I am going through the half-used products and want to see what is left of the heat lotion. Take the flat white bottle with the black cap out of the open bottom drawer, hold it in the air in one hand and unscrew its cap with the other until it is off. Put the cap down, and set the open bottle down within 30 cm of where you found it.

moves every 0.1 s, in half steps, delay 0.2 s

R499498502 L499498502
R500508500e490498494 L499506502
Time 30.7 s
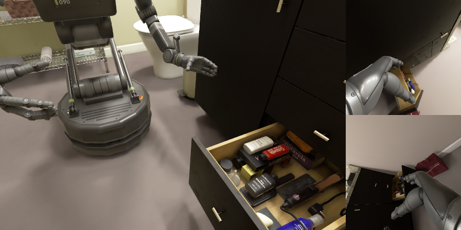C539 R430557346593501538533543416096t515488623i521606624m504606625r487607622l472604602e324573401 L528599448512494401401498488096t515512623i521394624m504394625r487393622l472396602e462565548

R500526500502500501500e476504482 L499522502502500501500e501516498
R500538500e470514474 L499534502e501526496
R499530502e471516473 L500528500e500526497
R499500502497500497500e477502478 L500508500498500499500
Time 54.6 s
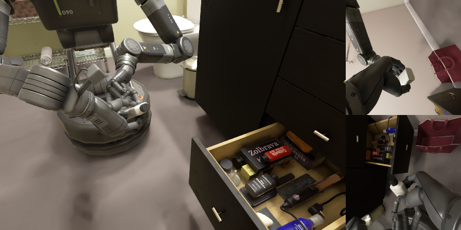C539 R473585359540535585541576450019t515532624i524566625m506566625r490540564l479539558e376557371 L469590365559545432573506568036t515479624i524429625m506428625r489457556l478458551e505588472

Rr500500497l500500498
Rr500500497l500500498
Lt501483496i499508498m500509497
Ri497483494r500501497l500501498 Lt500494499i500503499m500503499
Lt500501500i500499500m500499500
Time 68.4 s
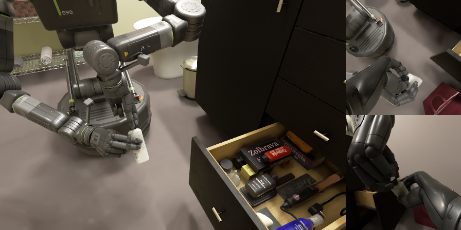C539 R469619361591540511533445423019t515532624i524565625m506565625r490543556l478542551e349590399 L467606368523584451509448415016t515470625i524440626m506438625r490460566l479461560e510543421

L500498500499498502500t501487497i499503498m500506498r500500498l500500498
L500498500495486509500t501486496i499504498m500506498r500500497l501500497
L499498502492470516500t501489497
L500498503487452528500t501489497i499505499m499506498r500500497l501499497
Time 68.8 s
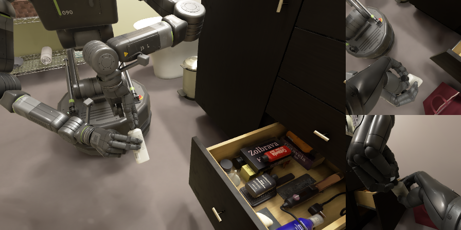C539 R469619361591540511533445423019t515532624i524565625m506565625r490543556l478542551e349590399 L467606368523584450510447416014t515468624i524441625m507439625r490460565l479461559e511544421

L499496502482438537500t501487496i499506498m499508497r500500497
L499496502479424547500l500500498
L499496502477418549500t502486496i499506498r500500497l500500498
L500498500476414550500l500500498e543536580
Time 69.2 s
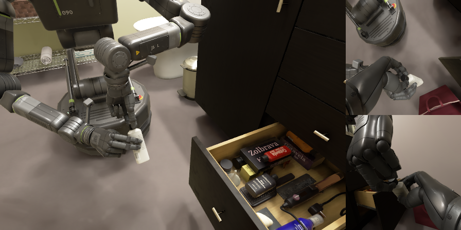C539 R469619361591540511533445423019t515532624i524565625m506566626r490543556l478542551e349590399 L467606368523584451549446432012t514468624i524442625m506439625r491460561l479460555e518549430

Ri497482494m500486494 L500496500476414550500r499499497l500499498
L500496500475414552500i498506498l500499498
L499498502476416550500t503485495i498507497m500509496
L499498502475414549500r500499499l500499499
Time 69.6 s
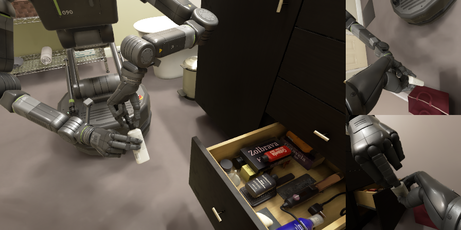C539 R469619361591540511533445423019t515532624i524565625m506566626r490543556l478542551e349589399 L467605368523584451592465483012t514467624i524441625m506438625r490459558l479460553e525557447

L497496500475414549500l500499499
L497496500475414552500t502488496i499506498m500508497r500499499
L498496499475414552500t502487496i499507498r500499499
L498496499475414552500r500499499e404614581
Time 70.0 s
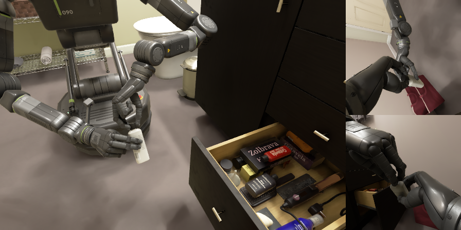C539 R469619361591540511534445423019t515532624i524565626m506566626r490543556l478542551e349589399 L467605368523584451590500543012t515467624i524441625m506439625r490458557l478458551e524569464

L498496499475414549500t502484495m499509496r500499499
L500498500477418546500t502482494i498508497m499510496
L500496500479426540500t502481494i498509497
L502498501485440534500
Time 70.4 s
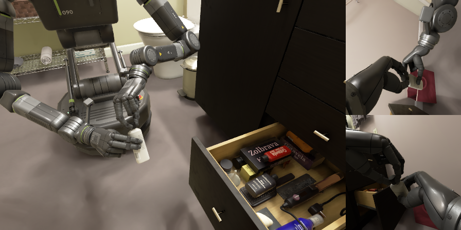C539 R469619361591540511534445423019t516532624i524566626m506566626r490543556l478542551e349590399 L467605368522584450545536581012t516467624i524442625m506439625r490457556l478458551e501591480

L500498500488454524500
L500498500493474512500
L497496500
L499494502t501485495i498507498m500508496
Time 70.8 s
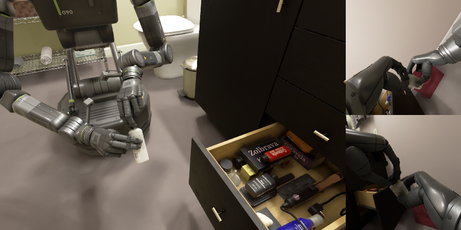C539 R469619361591540511533445423019t516532624i524566626m506566626r490543556l478542551e349590399 L467605368522584450503550586012t516467624i524442625m506439625r490457556l478458551e478600485

L497494503t501488496i498505498m500507497
hold
L499496502
hold
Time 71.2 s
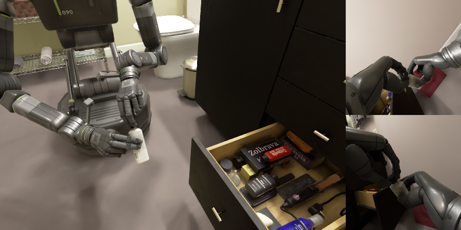C539 R469619361591540511533445423019t516532624i524565626m507566626r490543556l478542551e349590399 L467604368523584450501551586012t516468624i523442625m506439625r490457556l478458551e477600486

hold
L496490505
Rt503529488i497481493 L495482509
L494474513
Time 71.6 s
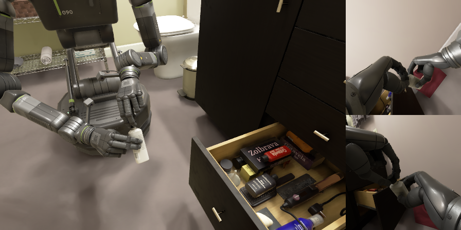C539 R469619361591540511533445423019t516532624i524565626m507566626r490543556l478542551e349590399 L467604368523584450501551586013t516468624i523442625m506439625r490457556l478458551e477600485

L498474514502500501500
L520476507504498501500
L551482496507498504500t500487496
L582490486509496505500e570480472
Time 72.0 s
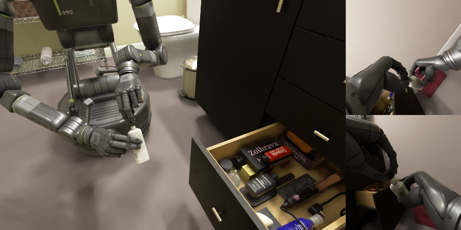C539 R469619361591540511533445423019t515532624i524565625m507565626r490543556l478542551e349590399 L466600371523584451501550586013t516468624i523442625m506439625r490457556l478458551e478600485

L600496480512496505500
L613502480513494506500
R502496501 L618508481513494506500
R506496502503498500500 L619516482513494506500
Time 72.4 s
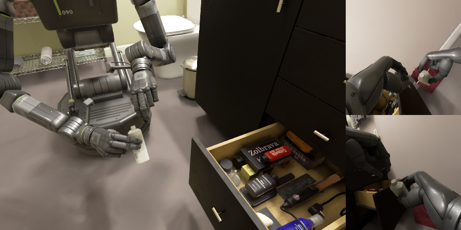C539 R469619361591540511533445423019t515532624i524565625m507565626r490543556l478542551e349589399 L483599368521588457497544590013t515468624i523442625m506439625r490457556l478458551e493595480

R513496503507498501500 L621518484513494506500t500486496m500508496
R522498505513496503500 L620522488513494506500t501485495i499506498
R533498507517496504500 L616524490513494506500t501484495m499509496
R545498509523494504500 L614528491512496505500t501482494i499507497m499510495
